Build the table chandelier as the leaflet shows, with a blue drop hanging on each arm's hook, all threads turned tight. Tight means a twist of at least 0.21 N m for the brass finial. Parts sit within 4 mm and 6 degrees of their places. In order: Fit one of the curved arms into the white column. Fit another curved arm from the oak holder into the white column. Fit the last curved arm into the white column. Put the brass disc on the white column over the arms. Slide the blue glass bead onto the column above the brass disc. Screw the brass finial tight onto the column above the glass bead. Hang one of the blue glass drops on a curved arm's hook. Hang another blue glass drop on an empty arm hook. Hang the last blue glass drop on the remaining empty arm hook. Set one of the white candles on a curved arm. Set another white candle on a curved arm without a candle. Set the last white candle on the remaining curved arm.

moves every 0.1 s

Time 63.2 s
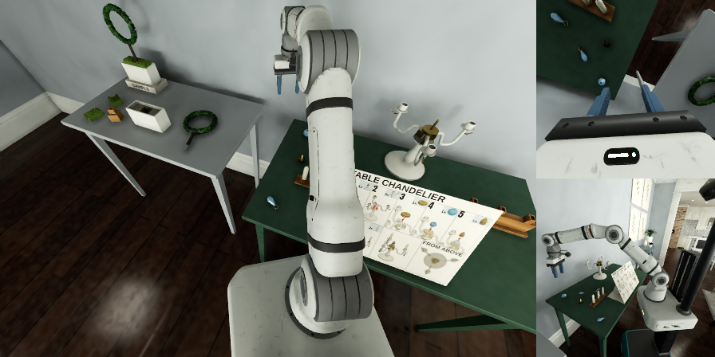C553 R520621443500600500400500491057e527547351 E490554

R500500500 B528496441
B523494454
R499500499 B517492467
R499499499 B511490481
B506489494
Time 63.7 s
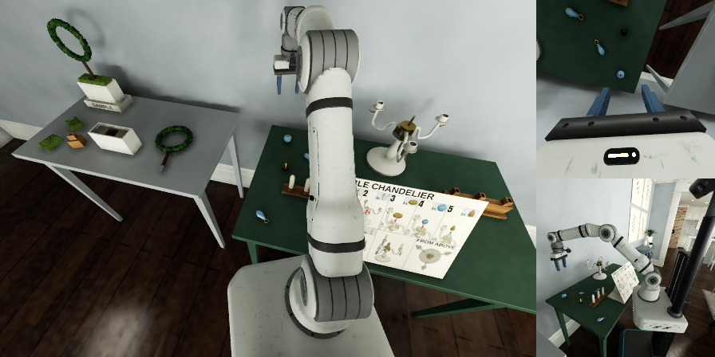C553 R520622443500600500400500491057e526547350 E490554

R497499499
hold
hold
hold
hold
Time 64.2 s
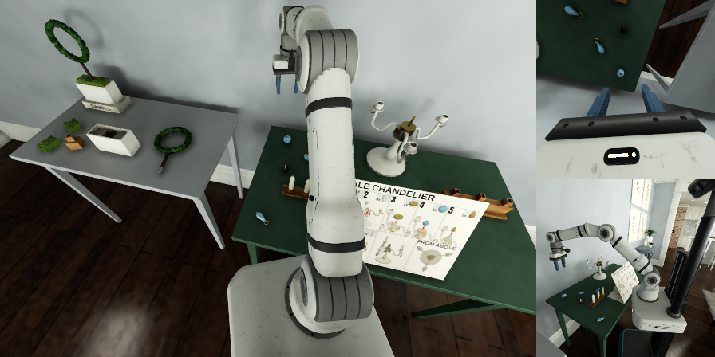C553 R519622443500600500400500491057e526547351 E490554

hold
B500500500 E493498
E473491
E447482
E431476
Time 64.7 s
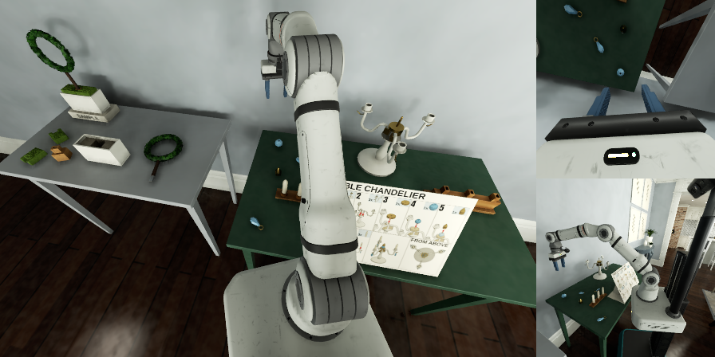C553 R509622443500600500401500487057e521548351 E487553

E436478
hold
hold
hold
hold
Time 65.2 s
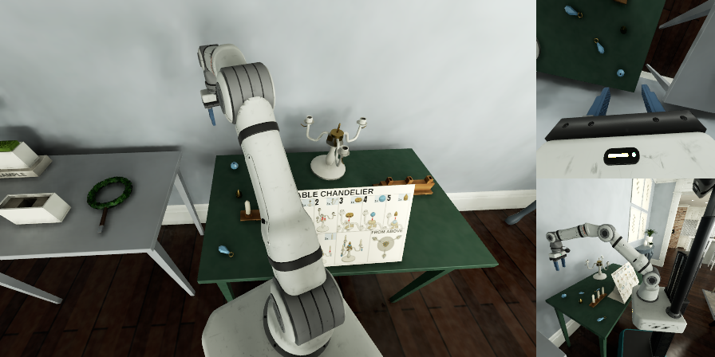C547 R456623437500600500407500462057e490549352 E473548

hold
hold
hold
R500509502
R501520505
R501536510
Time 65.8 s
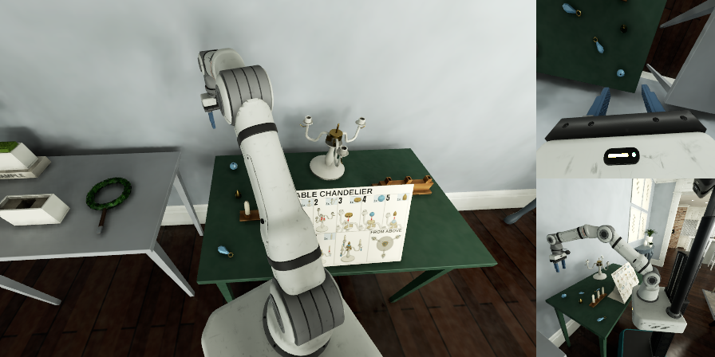C547 R456628438500600500407500462057e490551353 E472548

R501548513
R501558516500501500500
R502561517
R502562517500501500500
R501561517
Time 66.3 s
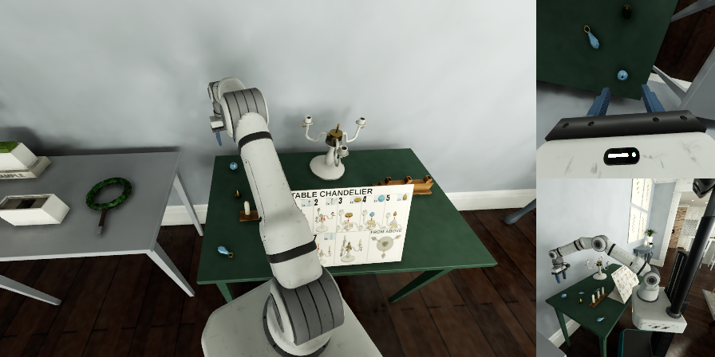C547 R457658446500600500407500463057e488566363 E472548

R501558515500501500500
R501552514
R501542511
R501533509
R501522506
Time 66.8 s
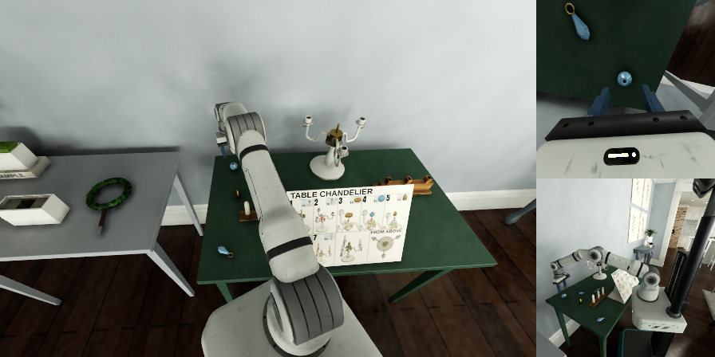C547 R457680452500600499407500464057e486586371 E472548

R501514504
R500506502
R500503501
R500501500500501500500
hold
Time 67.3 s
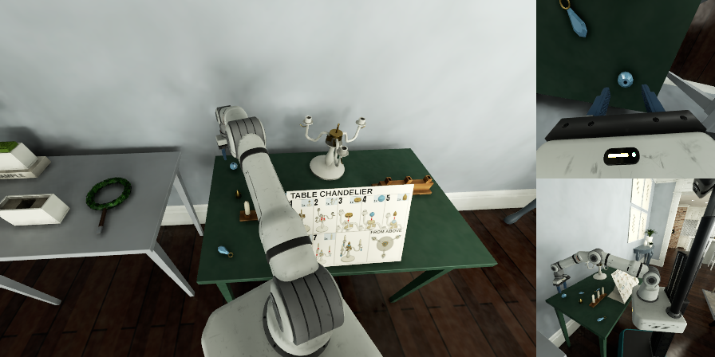C547 R457683453500600500406500465057e486590372 E472548

R500500500
hold
hold
R500509500
R500518501501499500500
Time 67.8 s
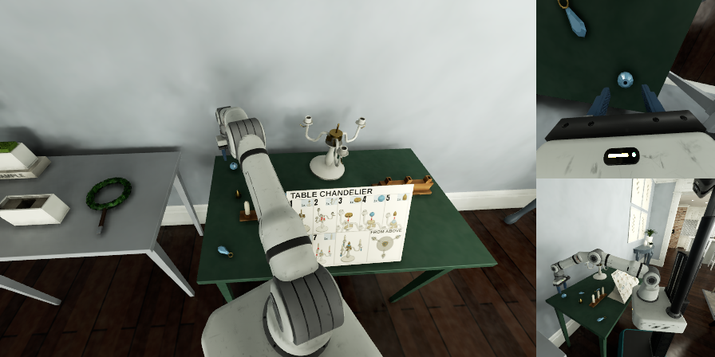C547 R457684453500600500406500465057e486591372 E472548

R500528502
R500530502
R500530500
R500524500
R500517500
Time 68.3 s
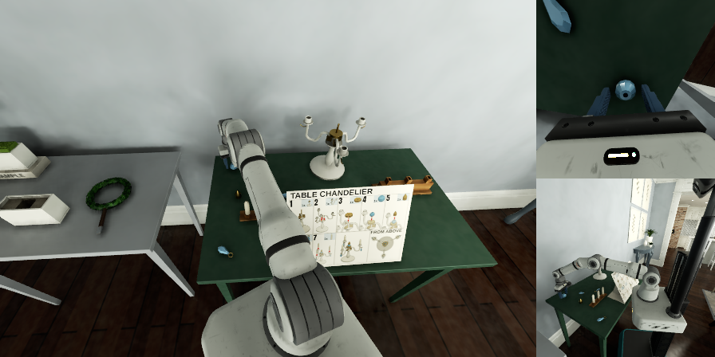C547 R457699454500600500407500464057e485601374 E472548

R500511500
R500506500
hold
hold
R500499500500500500477
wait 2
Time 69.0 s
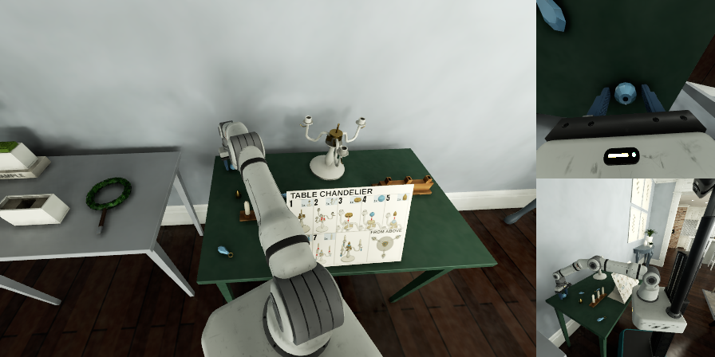C547 R457702454500600500407500464055e485603374 E472548

hold
hold
hold
hold
R500500500500500500496
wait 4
R501490500
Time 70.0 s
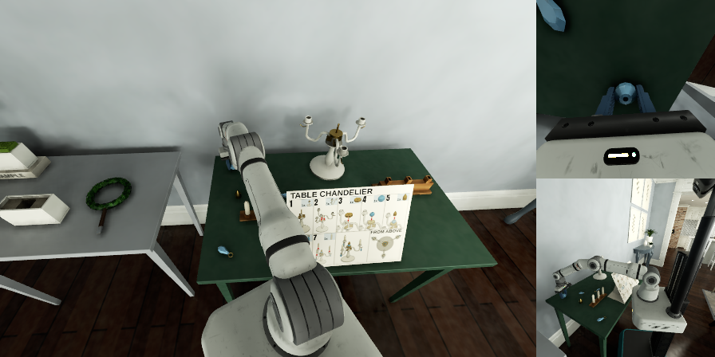C547 R457702454500600500407500464037e485604374 E472548

R503479500500501500500
R512464499500503500500
R523456498500505500500
R536451499500508500500
R546453498500510500500
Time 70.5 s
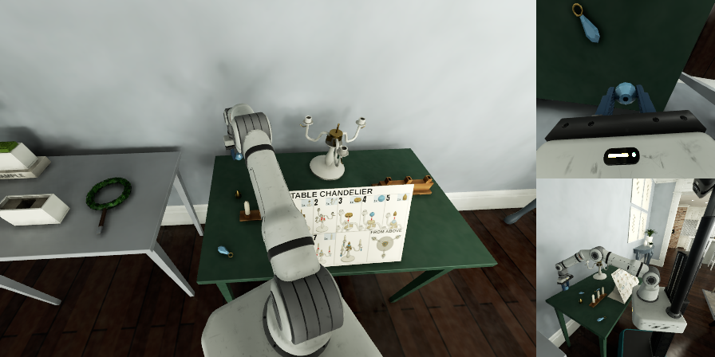C547 R468682454500600501404500472037e490587372 E472548

R553458498500512500500
R555462498499512500500
R557465498499513500500
R558466499500514499500
R559467498500514499500
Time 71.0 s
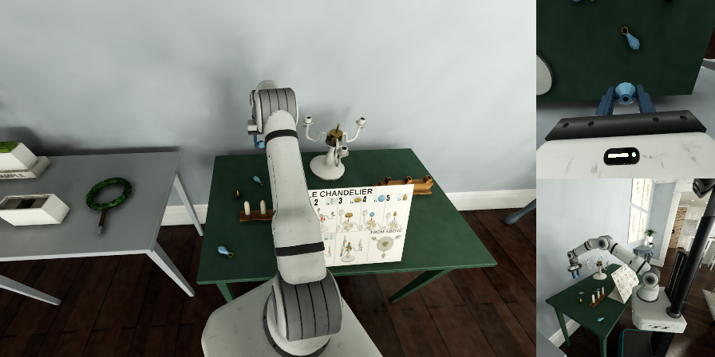C547 R496664453500600501400500495037e505568368 E472548

R559468498500514500500
R560469498500514500500
R560469498500513500500
R559468498500512500500
R559469499500512500500
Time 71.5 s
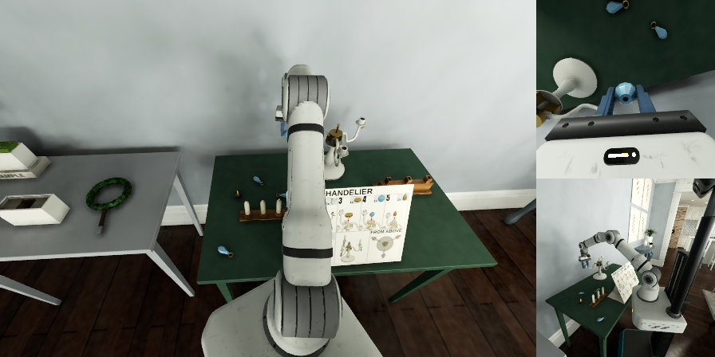C547 R526648452500600501402500517037e521559364 E472548

R561471500500509499500
R562474501500506499500
R562476502
R562479502
R559484503
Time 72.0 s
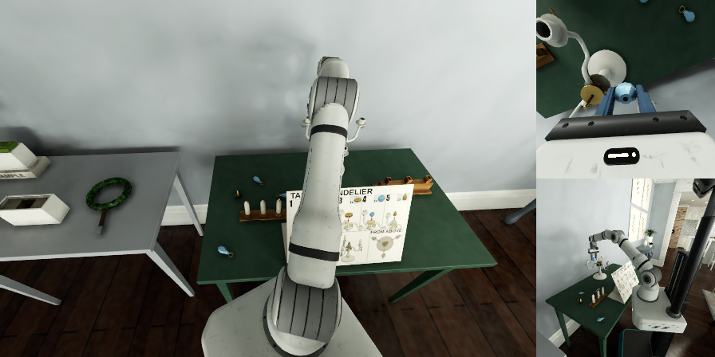C547 R554637453500600501403500525037e535559363 E472548

R554488504
R545491504
R536493503
R523496502
R514498501
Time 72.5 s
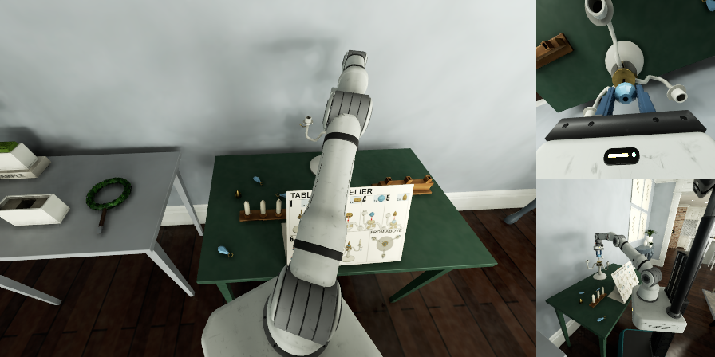C547 R575632454500600501403500525037e546569365 E472548

R507499500
R504499500
R503499500
hold
hold
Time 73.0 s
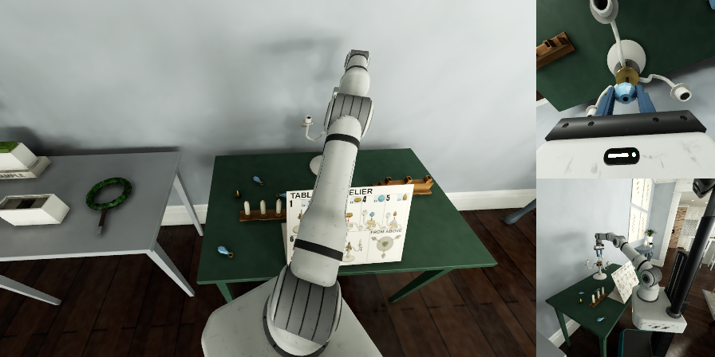C547 R577632454500600501403500525037e547570366 E472548

hold
R500500500
R500502501
R499504502
R499505503
R499504502
R500504501
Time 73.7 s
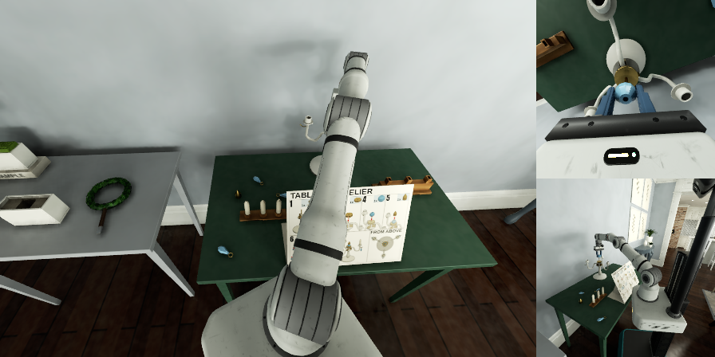C547 R577634455501600501403500525037e547572366 E472548

R500505500
R500505500
R500505499
R501505499
R501505500
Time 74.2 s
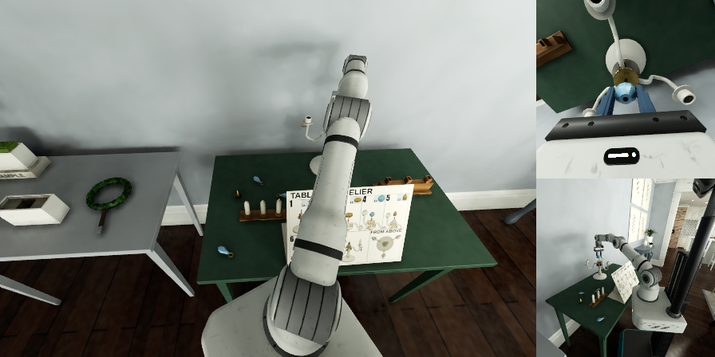C547 R577636455500600501403500525037e547572366 E472548

R501505500
R501506500
R501506500
R501506500
R501506500
